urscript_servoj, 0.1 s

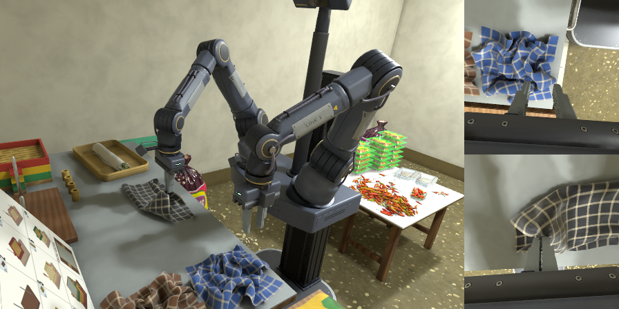R joints -24 41 -7 90 -17 57 29, 493 -72 874, 0 0 -100, 1 -100 0, 2. L joints 14 18 15 105 -29 61 -74, 429 261 913, 0 0 -100, -100 0 0, 34. Torso joints 446. Base. Camera 904 759 1390, -57 -72 -39, -80 59 7
servoj([-0.4274, 0.7221, -0.1194, 1.5623, -0.3008, 1.0024, 0.5069]) # right
rq_move(251) # right
servoj([0.2404, 0.3222, 0.2681, 1.8311, -0.5020, 1.0597, -1.2931]) # left
rq_move(177) # left
set_torso([0.446])
set_base([0.000, 0.000, 0.0000])

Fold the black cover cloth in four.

servoj([-0.4697, 0.7827, -0.1277, 1.5418, -0.3142, 0.9838, 0.5614]) # right
rq_move(253) # right
set_base([0.000, 0.000, 0.0001])
